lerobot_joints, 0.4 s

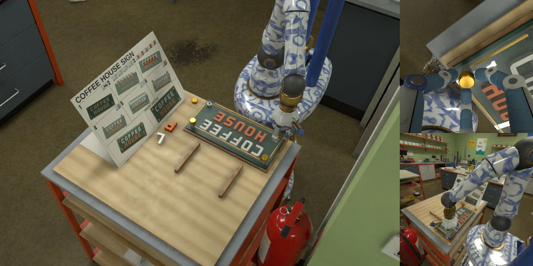R joints -107 3 -73 134 4 45 94, 300 172 66, -1 0 -100, 45 -89 0, 30, tips 0 -23 146, 20 11 146, -20 11 146. Torso joints 484. Base. Camera 1220 398 1209, -53 -33 -79, -54 84 1
{"j1.pos": -106.8, "j2.pos": 2.8, "j3.pos": -72.7, "j4.pos": 134.2, "j5.pos": 4.2, "j6.pos": 45.3, "j7.pos": 94.4, "grip.pos": 21, "thumb_x.pos": 0.0, "thumb_y.pos": -22.8, "thumb_z.pos": 146.1, "index_x.pos": 19.9, "index_y.pos": 11.3, "index_z.pos": 146.4, "middle_x.pos": -19.8, "middle_y.pos": 11.1, "middle_z.pos": 146.2, "t1.pos": 484.1, "forward.pos": 0.0, "left.pos": 0.0, "turn_left.pos": 0.0}

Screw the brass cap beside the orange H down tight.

{"j1.pos": -100.6, "j2.pos": 1.5, "j3.pos": -66.0, "j4.pos": 134.3, "j5.pos": 2.3, "j6.pos": 45.0, "j7.pos": 47.9, "grip.pos": 22, "thumb_x.pos": 0.0, "thumb_y.pos": -23.2, "thumb_z.pos": 146.1, "index_x.pos": 20.4, "index_y.pos": 11.5, "index_z.pos": 146.3, "middle_x.pos": -19.5, "middle_y.pos": 10.9, "middle_z.pos": 146.2, "t1.pos": 484.1, "forward.pos": 0.0, "left.pos": 0.1, "turn_left.pos": 0.0}
